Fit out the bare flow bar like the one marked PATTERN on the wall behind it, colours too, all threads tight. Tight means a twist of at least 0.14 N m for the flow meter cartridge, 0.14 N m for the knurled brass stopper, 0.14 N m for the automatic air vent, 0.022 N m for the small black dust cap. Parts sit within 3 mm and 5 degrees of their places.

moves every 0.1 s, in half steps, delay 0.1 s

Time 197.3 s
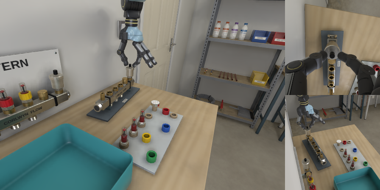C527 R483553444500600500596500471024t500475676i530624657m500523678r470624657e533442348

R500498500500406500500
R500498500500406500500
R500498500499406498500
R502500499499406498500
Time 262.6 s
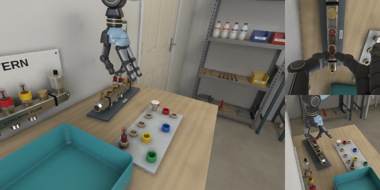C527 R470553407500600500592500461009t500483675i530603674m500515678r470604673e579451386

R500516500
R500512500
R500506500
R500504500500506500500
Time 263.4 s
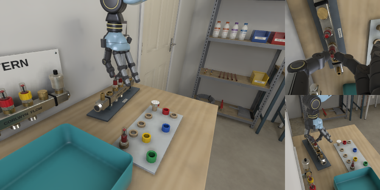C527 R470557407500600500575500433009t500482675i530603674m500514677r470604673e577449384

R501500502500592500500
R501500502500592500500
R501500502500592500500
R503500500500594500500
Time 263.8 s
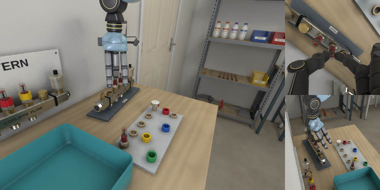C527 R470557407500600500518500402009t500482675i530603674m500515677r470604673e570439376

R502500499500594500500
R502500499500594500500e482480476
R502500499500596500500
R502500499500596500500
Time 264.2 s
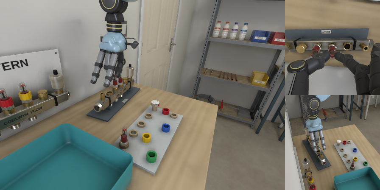C527 R470557407500600500451500413009t500482675i530603674m500515677r470604673e566435371

R502500499500596500500
R502500499500596500500
R502500499500594500500
R502500499500594500500e478486474
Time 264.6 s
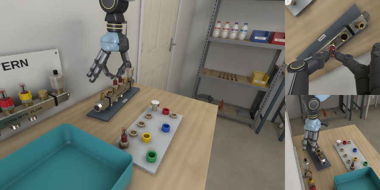C527 R470557407500600500406499465009t500482675i530603674m500515677r470604673e561431365

R502500499500596500500
R502500499500598500500
R502500499500598500500
R502500499500598500500
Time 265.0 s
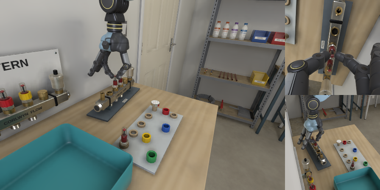C527 R470557407499600500406500533009t500482675i530603674m500515677r470604673e556428359

R502500499500600500500
R500500500500600500500e473492470
R500498500500600500500
R500498500500598500500
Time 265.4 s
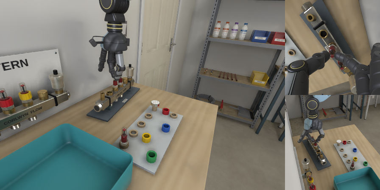C527 R470558407499600500451500587009t500482675i530603674m500515677r470604673e551426352

R500498500500598500500
R500498500500598500500
R500498500500600500500
R500498500502600499500e476500471
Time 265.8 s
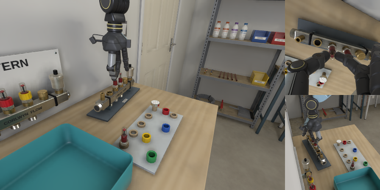C527 R470558407500600499521501598009t500482675i530603674m500515677r470604673e545425346

R500498500502600499500
R501498502501600502500
R500498503501600502500
R500498503500598500500
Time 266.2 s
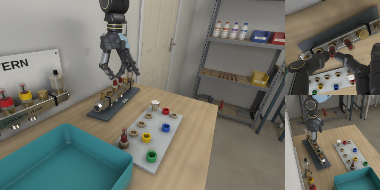C527 R470558407500600500581500559010t500482675i530603674m500515677r470604673e539425339

R500498503500598500500
R501498502500600500500
R501496502502600499500
R501496502502600499500
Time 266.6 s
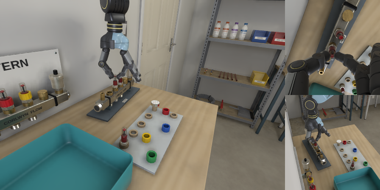C527 R470558406500600499600500491010t500482675i530603674m500515677r470605673e533426333

R501496502501600502500
R501498502501590502500
R503496503500556500500
hold
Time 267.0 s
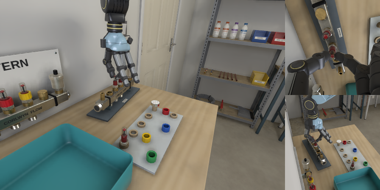C527 R469558406500600500573500431010t500482675i530603674m500515677r470605673e527429326

R503496503
hold
Rt500508497i500504498m500488495
Rt500502499i500501499m500497499r500501500
Rt500499500i500499500m500501500
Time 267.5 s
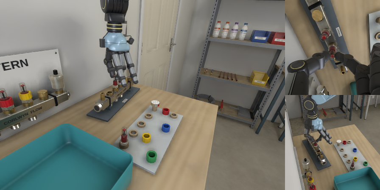C527 R469558406500600500570500429010t500482675i530603673m500515677r470605673e527429325

Ri500499501
Rt500499500r500500501
Rt500499500m500500499
R500502500t500496500i500502499m500504500r500502499
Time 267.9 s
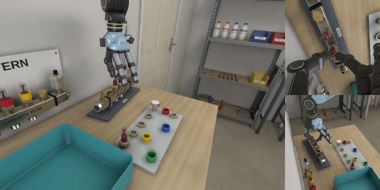C527 R470557407500600500570500429013t500481675i530604673m500517678r470605672e527429325

Rt500495500m500505500
Rt500496500
Ri500510493r500509494
R502500499500492500500i500508495r500507495
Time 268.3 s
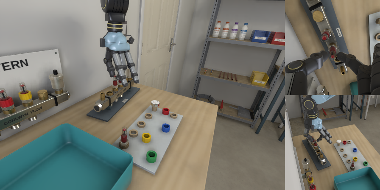C527 R470558407500600500570500429021t500477676i530606672m500521678r470606671e527429325

R500498500500458500500t500499500i500513490r500513490e516490516
R500496500500422500500i500508494r500509493
R500496500500404500500i500509493
R502496499500400500500i500507494r500505496
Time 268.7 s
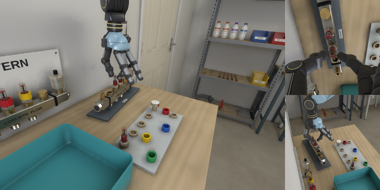C527 R470557407500600500588500452023t500476676i530617664m500522678r470615665e529428328

R499496498500400500500r500505496
R500494500500402500500i500503497r500505496
R500496500499402498500i500504497r500505495
R500498500499402498500
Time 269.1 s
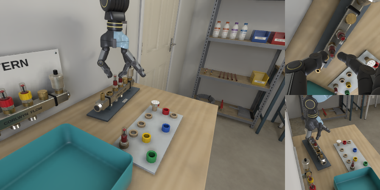C527 R470556407500600500598500522023t500475676i530622660m500522678r470621661e535425334

R500498500500402500500i500503497r500503497e532494536
R502498499500402500500
R502498499500402500500
R499500498498402501500
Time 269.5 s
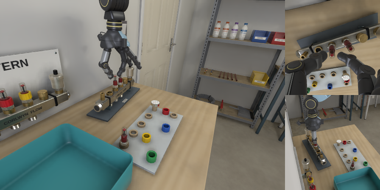C527 R470556407500600500559499581024t500475676i530625657m500522678r470624657e541424340

R500500500498402501500
R501500502500402500500
R500500500500402500500
R499502498499404498500
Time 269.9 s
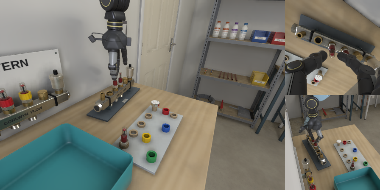C527 R470556407500600500491500600024t500475676i530625657m500522678r470625657e547424347

R500500500499404498500
R503500500500402500500e531508537
R502500499500402500500
R500502500500402500500
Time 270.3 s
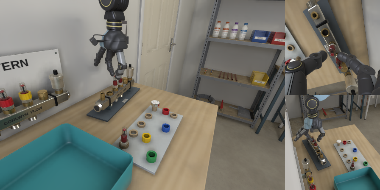C527 R470556407500600500428500570024t500475676i530625657m500522678r470625657e552425353

R497502500500402500500
R500500500499402498500
R501498502499402498500
R500500500500402500500
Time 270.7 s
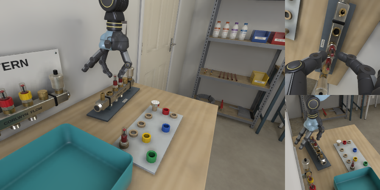C527 R470556407500600500400500506024t500475676i530625657m500522678r470625657e557428360

R499502498500404500500e528518534
R502500499500406500500
R501498502500406500500
R500500500499406498500
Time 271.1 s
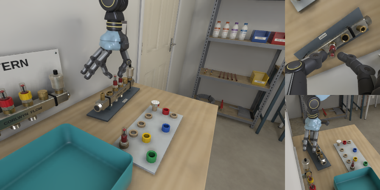C527 R470556407500600500420500440024t500475676i530625657m500522678r470625657e563431366

R499502498499406498500
R500502500500406500500
R500504500500406500500
R500502500500408500500e521528529
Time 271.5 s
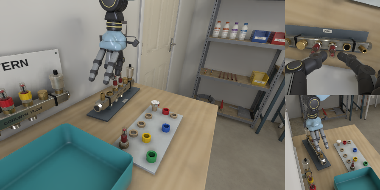C527 R470556407500600500477500403024t500475676i530625657m500522678r470625657e567435372

R499504498500408500500
R500504500500408500500
R500502500500408500500
R500502500500424500500
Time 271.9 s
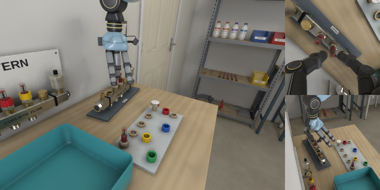C527 R470557407500600500543500410024t500475676i530625657m500522678r470625657e572440377

R501502502500458500500
hold
R499500498
Rt500502500m500498500
